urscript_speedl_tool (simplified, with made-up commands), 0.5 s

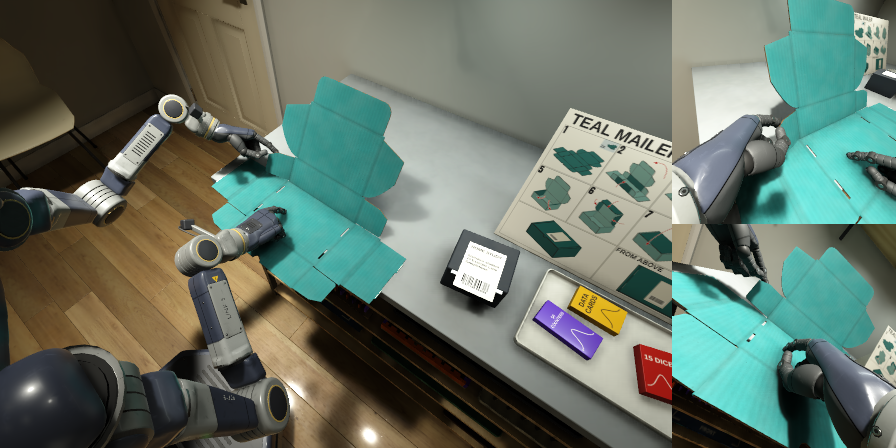R -176 697 488, 22 93 30, 57 -37 74, 0, tips 33 78 95, 28 109 122, 6 40 64, -10 37 59, -22 37 55. L -228 638 668, 40 74 -54, -81 0 -59, 0, tips 33 -78 94, 28 -110 121, 6 -40 64, -10 -38 58, -22 -37 55. Base. Camera 1505, -2 80 59, 100 3 0

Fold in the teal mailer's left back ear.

right: speedl(in_tool([0.001, 0.000, 0.000, 0.00, 0.00, 0.00]), a=5)
right: rq_move(255)
right: set_thumb([0.000, 0.000, 0.000])
right: set_index([0.001, 0.004, -0.002])
right: set_middle([0.000, 0.000, 0.000])
right: set_ring([0.000, 0.000, 0.000])
right: set_little([0.000, 0.000, 0.000])
left: speedl(in_tool([0.069, 0.021, 0.068, 0.12, -0.27, 0.60]), a=5)
left: rq_move(255)
left: set_thumb([0.000, 0.000, 0.000])
left: set_index([0.000, -0.002, 0.000])
left: set_middle([0.000, 0.000, 0.000])
left: set_ring([0.000, 0.000, 0.000])
left: set_little([0.000, 0.000, 0.000])
set_base([0.000, 0.000, 0.000])
